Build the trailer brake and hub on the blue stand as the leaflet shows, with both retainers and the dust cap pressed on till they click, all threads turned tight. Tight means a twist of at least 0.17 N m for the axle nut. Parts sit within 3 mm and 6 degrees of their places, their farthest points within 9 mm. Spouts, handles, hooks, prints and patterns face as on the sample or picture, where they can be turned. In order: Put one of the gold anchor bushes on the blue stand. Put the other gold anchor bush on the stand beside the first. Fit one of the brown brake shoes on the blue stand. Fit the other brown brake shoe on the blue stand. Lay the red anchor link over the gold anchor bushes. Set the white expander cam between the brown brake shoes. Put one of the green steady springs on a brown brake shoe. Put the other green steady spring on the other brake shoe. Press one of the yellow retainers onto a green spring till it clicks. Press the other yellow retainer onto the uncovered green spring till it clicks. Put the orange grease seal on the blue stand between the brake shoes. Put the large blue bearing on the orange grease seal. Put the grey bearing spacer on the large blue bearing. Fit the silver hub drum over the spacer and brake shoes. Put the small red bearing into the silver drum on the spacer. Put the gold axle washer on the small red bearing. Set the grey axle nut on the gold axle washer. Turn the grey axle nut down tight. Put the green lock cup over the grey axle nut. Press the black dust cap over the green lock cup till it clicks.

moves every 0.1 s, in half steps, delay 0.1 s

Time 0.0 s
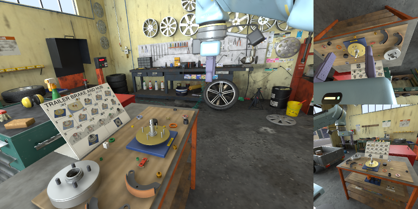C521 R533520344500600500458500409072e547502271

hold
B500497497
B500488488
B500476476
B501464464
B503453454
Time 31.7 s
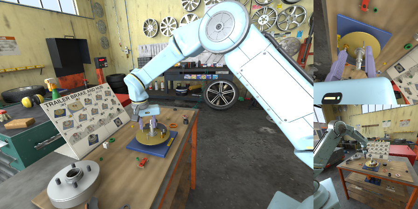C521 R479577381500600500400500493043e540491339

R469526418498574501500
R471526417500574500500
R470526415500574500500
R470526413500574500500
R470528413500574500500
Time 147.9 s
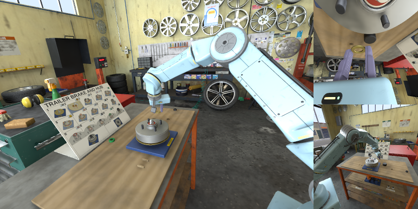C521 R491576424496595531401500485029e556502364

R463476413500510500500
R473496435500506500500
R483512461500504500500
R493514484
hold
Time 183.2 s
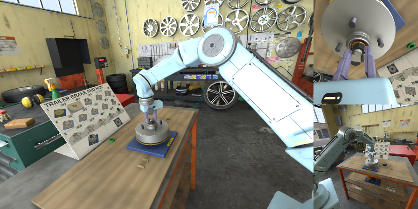C521 R484580404500600500415499447031e545501357

R515500493500390500500e531500517
R513500496500390500500e532504519
R514500498500394500500e527504518
R515500499500394500500
R514500504500396500500
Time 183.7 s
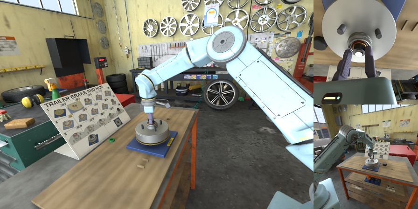C521 R488580402500600499503499400031e553501362

R513502506500398500500
R511502507498400501500
R509500510498402501500
R506500513500400500500e520518523
R501500510501412502500e519522525
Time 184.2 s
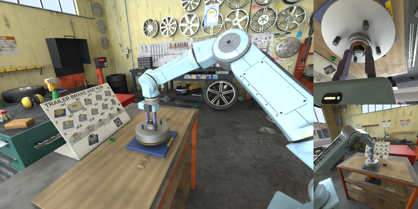C521 R491580404500600499584499445031e559504366

R497502509500432500500e510518518
R496500506500454500500
R497500503500480500479
hold
R498500501
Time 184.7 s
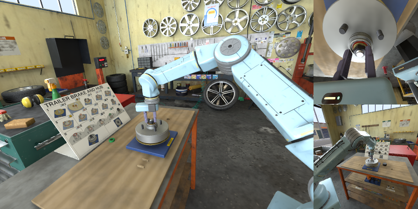C521 R491580406500600500600500498031e561507370

hold
hold
hold
R499500498500524500500
R499500496500548500500
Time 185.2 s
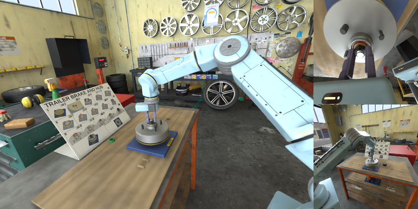C521 R490580406500600500600500498022e561507370

R498500494500570500500e482482478
R496500493500592500500
R493500492500602500500
R491500492500602500500
R490500495500602500500
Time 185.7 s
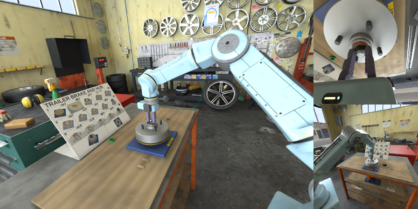C521 R490580404500600499574500433022e557503365

R489500497500602500500
R489500499500604500500
R488500502500604500500
R487500504499604498500
R487500506499606498500
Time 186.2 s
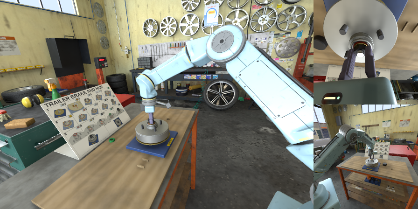C521 R487580403499600499485499401022e551501360

R488500508500610500500
R491500511500608500500e478504490
R492500513502608499500e479506492
R494500515502608499500
R497500516499608498500
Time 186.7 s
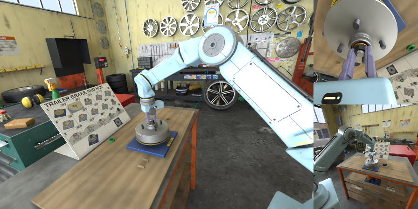C521 R485581404500600499407499462022e544501356

R499500515499608498500
R502500514502608499500
R505500515502612499500
R508500512501612497500
R508498510501598497500
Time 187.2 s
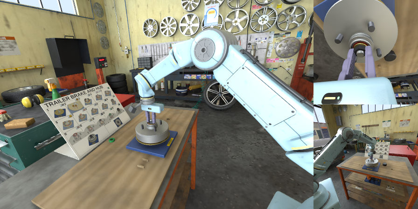C521 R485581407499600499421500562022e538501352

R507498508499574498500
R506498506500558500500
R506498506499552498500
R508498504499552498500
R508498504500552500500e496498495
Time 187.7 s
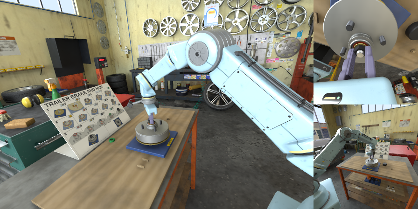C521 R487581408500600499480501598022e534502348

R508498504500552500500
R507498502500552500500
R505498503500538500500
R503498503500516500500
hold
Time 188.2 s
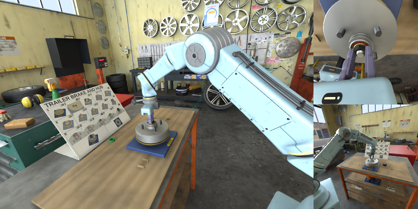C521 R488581408499600499526501597022e533501346

hold
R503498501499522498500
R504498499499544498500
R504498499500550500500
R506498498500552500500
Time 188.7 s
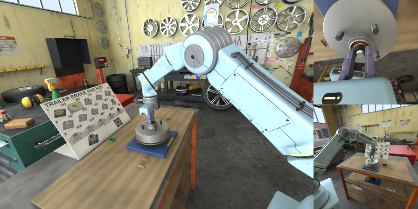C521 R488581408500600499543501590022e531501345

R506498498500552500500
R503498497500548500500
R501498497500530500500
hold
R500498500500502500500
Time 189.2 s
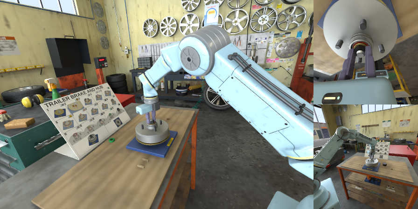C521 R489581408499600499576501565022e529501342

hold
R500498500500500500510
hold
hold
R500500500
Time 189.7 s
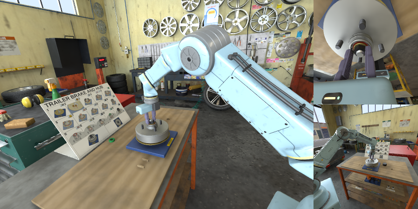C521 R490581408499600499577501564032e529501342

R500500500500496500500
R501500504500476500500
R501500508500452500500e517500520
R497500509500424500500
R490500508500402500500
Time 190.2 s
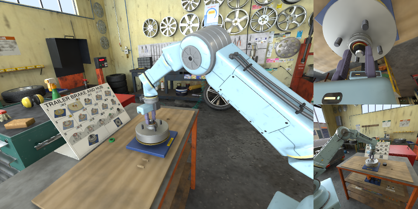C521 R490581408500600499563501578032e531501344

R485502505500392500500
R486502502500392500500
R487500498500390500500
R485498494500390500500
R487500492500392500500
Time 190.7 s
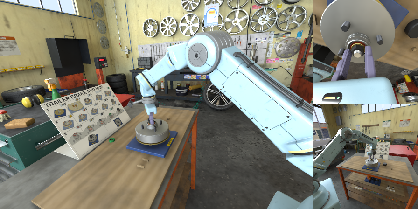C521 R486581409500600499469500595032e535502350

R491500490500394500500
R497500490500412500500
R501500491500438500500e518496511
R502500493500468500500
R501500497500490500478
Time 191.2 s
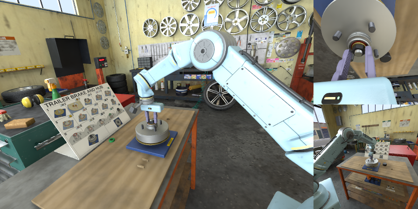C521 R484581407500600500408500538032e539502353

hold
hold
hold
hold
hold
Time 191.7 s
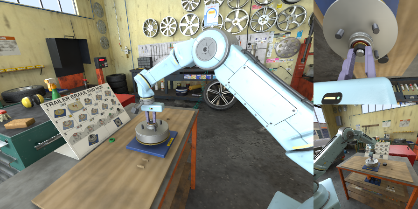C521 R485581406500600500406500534022e540502353

R499500504500522500500
R502500506500546500500
R502500506500554500500
R504500505500554500500
R504500505500554500500
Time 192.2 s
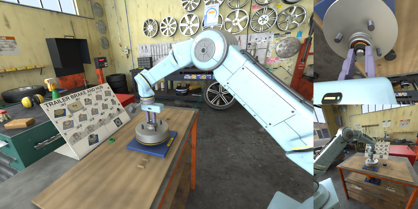C521 R485581407500600499418500557022e539502352

R504500505500552500500
R500500500500494500500
hold
hold
R500500500500498500500
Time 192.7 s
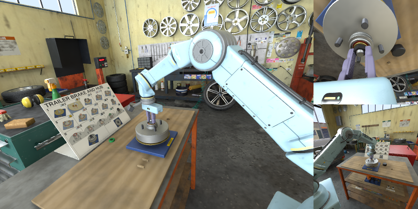C521 R486581407500600499429500571022e538502351

hold
hold
R500500500500506500500
R500500500500514500500
R503500501500518500500
R503500501500516500500
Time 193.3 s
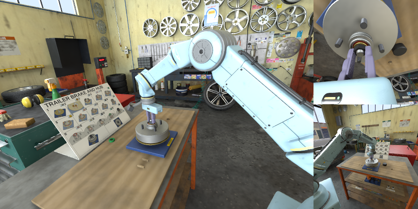C521 R486581408500600499433500575022e537502351

R500500500500510500500
R500500500
hold
R500500500500502500500
hold
R500500500500506500500
R500500500500512500500
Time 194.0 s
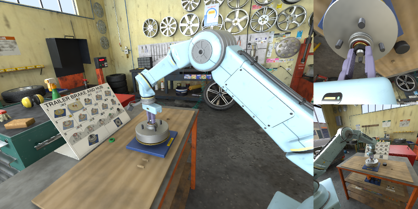C521 R486581408500600499438500578022e537502351

R500500500500514500500
R500500500500512500500
R500500500500508500500
hold
hold
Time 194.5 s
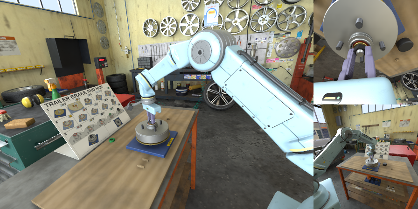C521 R486581408500600499445501583022e537501350

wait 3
R499500498
hold
hold
R499500498500506500500
R499500498500512500500
R499500498500514500500
R499500498500512500500
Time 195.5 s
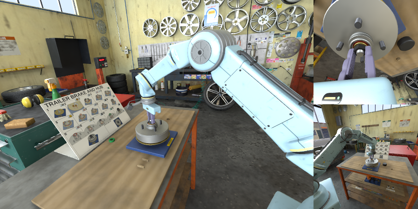C521 R486581408500600499448501586022e536501350

R499500498500508500500
hold
hold
R499500498500502500510
hold
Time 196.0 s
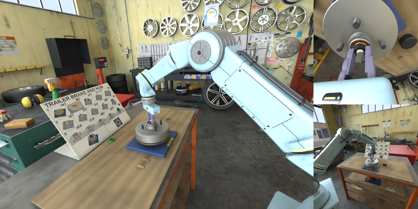C521 R486581408500600499452501588022e536501350

hold
hold
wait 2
R499500498500500500478
hold
hold
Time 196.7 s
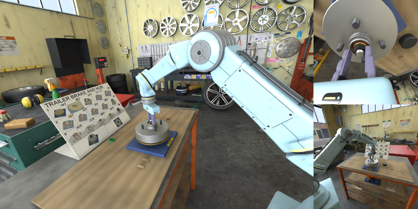C521 R486581408500600500453500588030e536501350

hold
hold
hold
R497500499500504500500
R500500500500508500500
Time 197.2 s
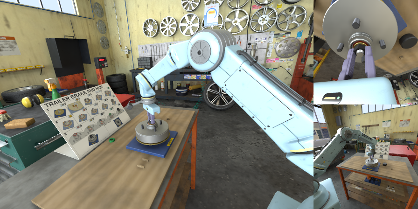C521 R486581408500600500453500588022e536501350

R500500500500512500500
R500500500500514500500
R500500500500512500500
hold
hold
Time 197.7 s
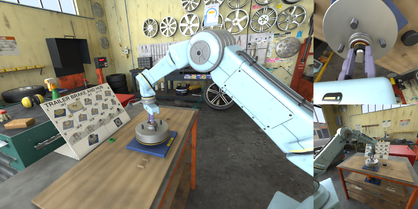C521 R486581408500600500460500592022e536501349

R499500498500502500510
hold
hold
R499500498
hold
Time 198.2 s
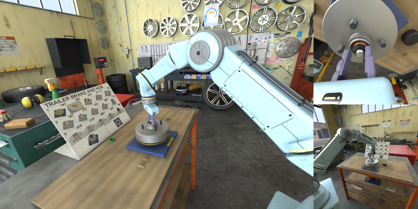C521 R486581408500600500461500592032e536501349

hold
R500498500
R498494501
R501478502
R494464502500496500510
R460472500504474505500
R423490498509450508500
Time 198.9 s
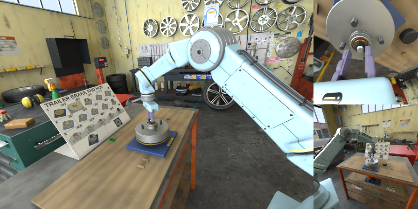C521 R486576408500600500460500592032e536501349

R407504499513436508500
R403508498516426510500
R407512499517426507500
R411514499521426506500
R411514499523426505500
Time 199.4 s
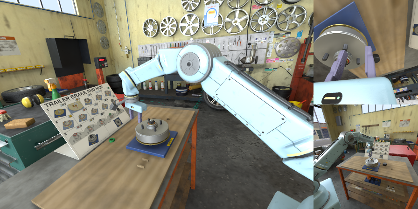C521 R462576408490599508416487553042e528510351

R415512498524426503500
R415512498526428502500
R415516498527428500500
R420530499529430499500
R429546500528432497500
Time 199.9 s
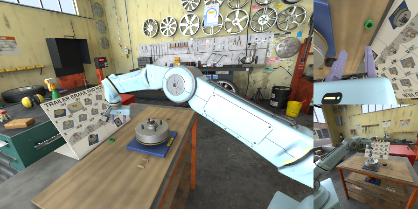C521 R438580407477595519404481482042e517524351

R448566500530432496500
R469580502532438496500
R488572502526452496500
R496554501516470497500
R501530502508484499500
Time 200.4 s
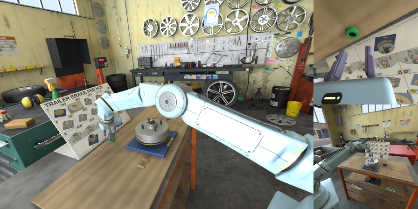C521 R426597407467590528431497428042e512535352

hold
hold
hold
R505510503
R509520503499502498500
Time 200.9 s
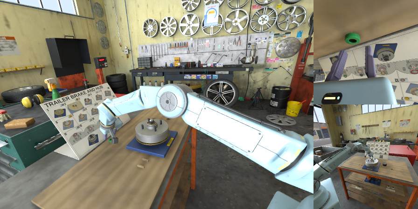C521 R426601407465589529436500423042e513535353

R508524506e505510509
R506522504
R506518504
R503516501
hold
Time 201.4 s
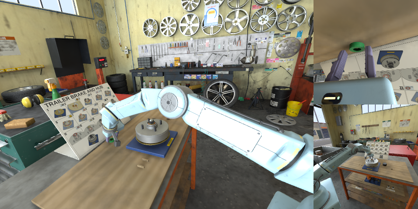C521 R428606408466589529435500424042e513537355

hold
R500500500500500500477
hold
hold
hold
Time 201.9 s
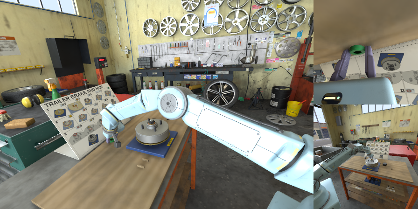C521 R428608408466589529435500424032e513538355

hold
hold
hold
hold
R500484500
R502466499
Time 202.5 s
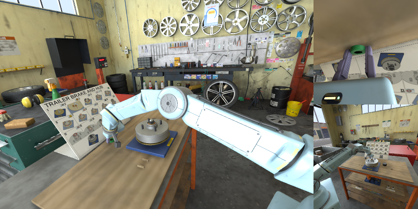C521 R428607408466589529435500424031e513538355

R516448497500502500500
R535440497500504500500
R559438495500504500500
R577446492500504500500
R588450492500506500500
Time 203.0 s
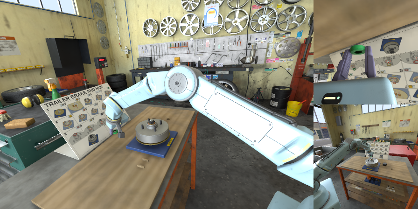C521 R438593407466589530433500426031e520523354

R587454490499506498500
R587454490497506499500
R590454492500506500500
R590454492500506500500
R589456490499506498500
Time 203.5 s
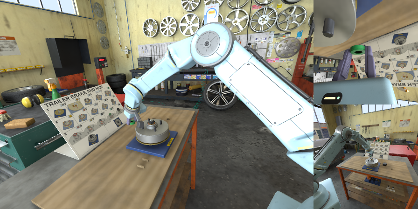C521 R462580405468589532429500430031e538499349

R588460492499506498500
R584468492
R561488493500502500500
R537508496500502500500
R516512499
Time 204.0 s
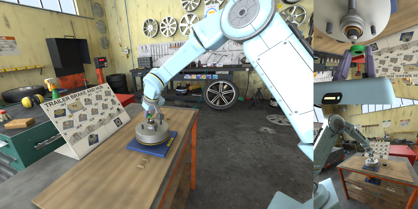C521 R483572403470589534426500432031e554486343

hold
hold
hold
R500506500
R500512500
R500512500
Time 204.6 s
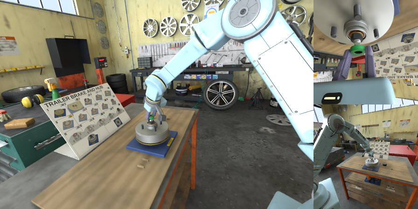C521 R484574403470589534426500433031e554486343

R500510500
R500510500
R500512500
R500512500
R500512500
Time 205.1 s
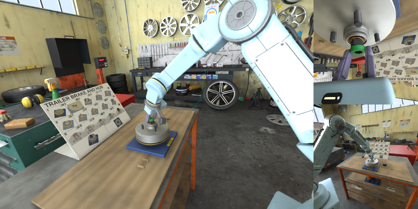C521 R484577403470589533426500433031e553487343

R500510500
R500508500
R500504500
hold
hold
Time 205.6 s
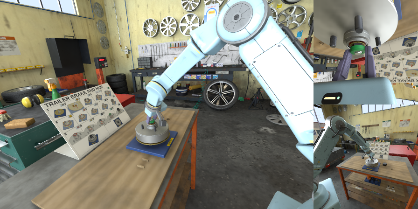C521 R484579403470589534426500433031e552487344

R500500500500500500510
R500500500500500500506
hold
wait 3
R499500498
R497496499
